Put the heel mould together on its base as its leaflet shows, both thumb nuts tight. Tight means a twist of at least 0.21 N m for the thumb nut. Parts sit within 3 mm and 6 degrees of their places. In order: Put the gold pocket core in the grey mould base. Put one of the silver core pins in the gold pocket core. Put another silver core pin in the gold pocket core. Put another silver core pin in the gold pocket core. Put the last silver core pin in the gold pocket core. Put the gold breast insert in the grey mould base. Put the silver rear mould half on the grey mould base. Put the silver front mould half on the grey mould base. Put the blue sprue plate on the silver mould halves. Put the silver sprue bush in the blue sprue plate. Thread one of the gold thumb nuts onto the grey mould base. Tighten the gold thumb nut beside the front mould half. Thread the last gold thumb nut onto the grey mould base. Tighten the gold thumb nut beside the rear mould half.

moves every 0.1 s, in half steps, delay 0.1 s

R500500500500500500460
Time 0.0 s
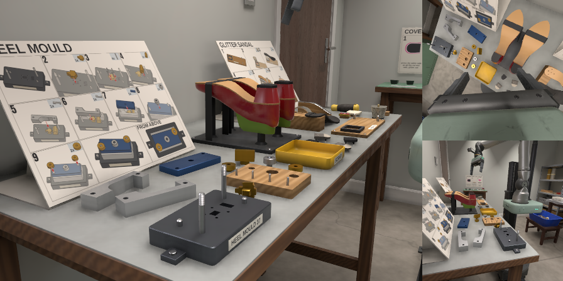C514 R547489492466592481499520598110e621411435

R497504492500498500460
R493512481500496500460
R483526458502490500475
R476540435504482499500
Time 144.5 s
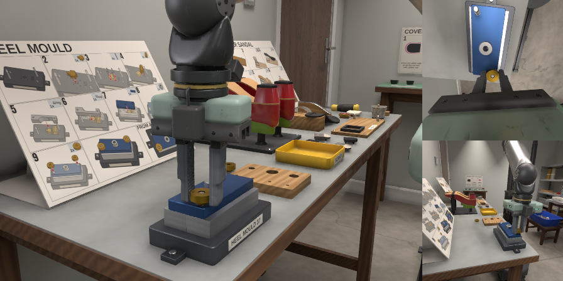C514 R498551362500600500583501444027e553446416

R500500500500608500500
R500500500500608500500
R500500500498608500500
R500500500498608500500e516490473
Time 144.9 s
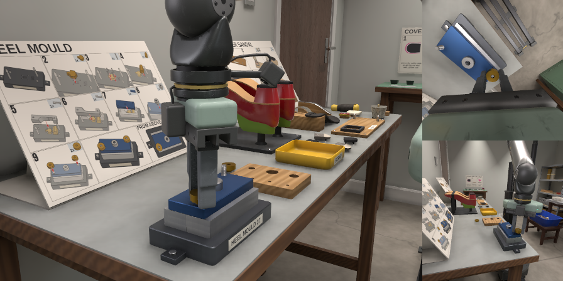C514 R498551362500600500514500401027e557443409

R500500500498608500500
R500500500498608500500
R500500500500608502500
R500500500500606502500e516496475
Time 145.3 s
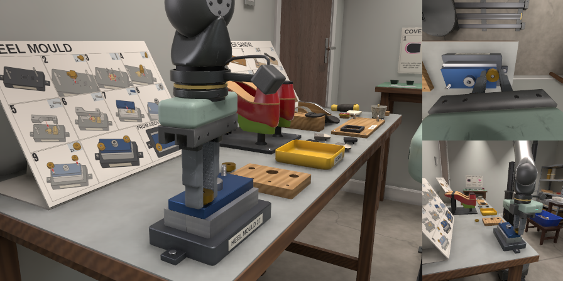C514 R498551362500600500436500423027e561441402

R500500500498608500500
R500498502498608500500
R500498500500608502500
R500498500500608502500
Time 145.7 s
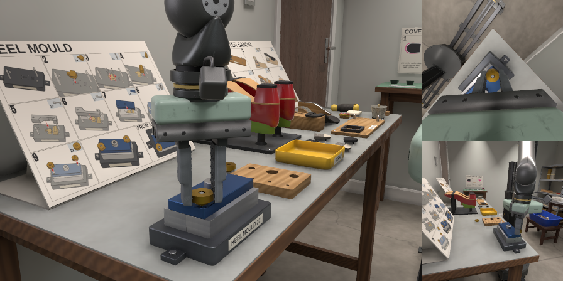C514 R498551362500600500400500495027e564441396

R500498500500600500500
R500498502500562500500
R500498502500520502500
hold
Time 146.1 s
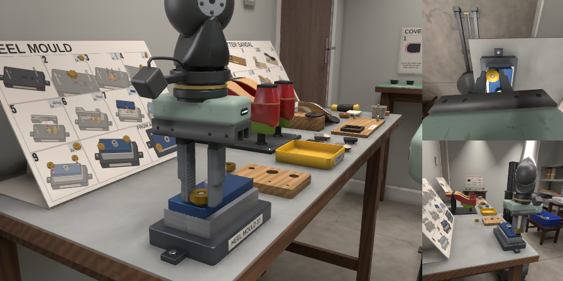C514 R498551362500600500414500551027e566441392

hold
R500500500500484500511
R500500500500464500500e490498516
R500500502500432502500
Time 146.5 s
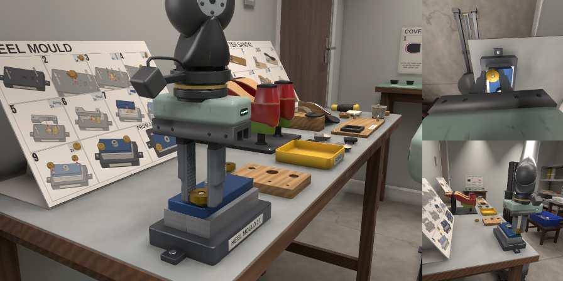C514 R498551362500600500410500544038e566441393

R500500502502406502500
R500500500502394500500
R500502498500392498500e479504536
R500500500500392500500
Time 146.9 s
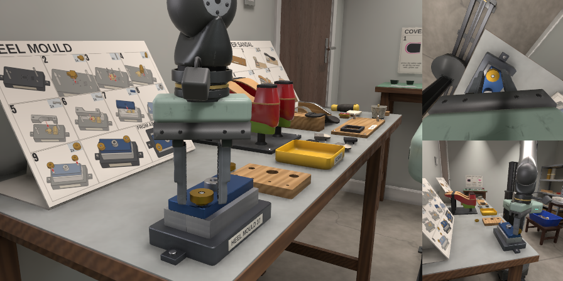C514 R498551362499600500403499474038e562441399

R500500500500392500500
R500500500502392500500
R498500502502392500500e481508533
R500500500500392500500
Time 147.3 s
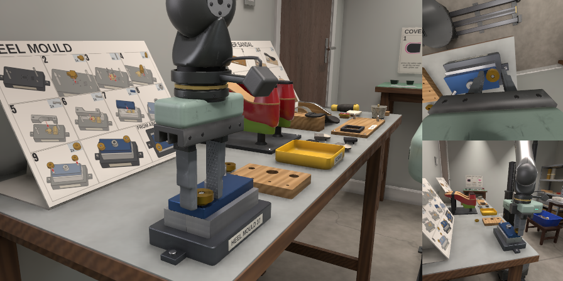C514 R498551362499600500454500411038e559442406

R500500500500392500500
R502500500502394500500
R500500500502392500500e481514533
R500500500500392500500
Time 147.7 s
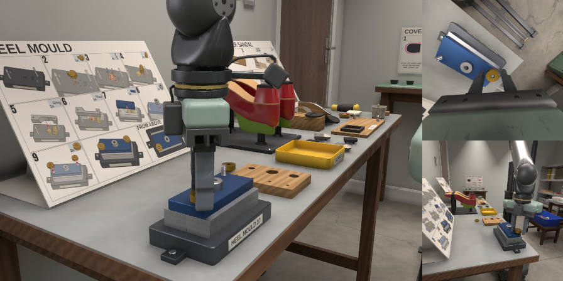C514 R498551362499600500535501406038e555444413

R500500500500394500500
R500500498502392500500
R500502500502392500500
R500502502502392500500e481520533
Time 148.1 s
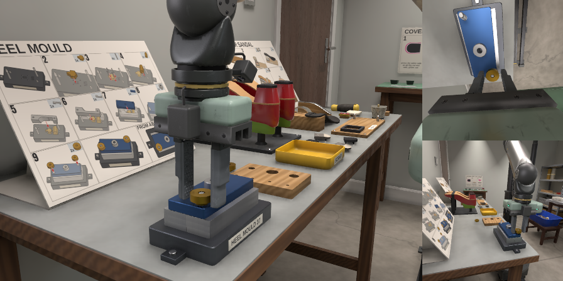C514 R498551362499600500593501463038e551447419

R500500500500394500500
R500500500500392500500
R500500500502392500500
R500500500502392500500e482526527
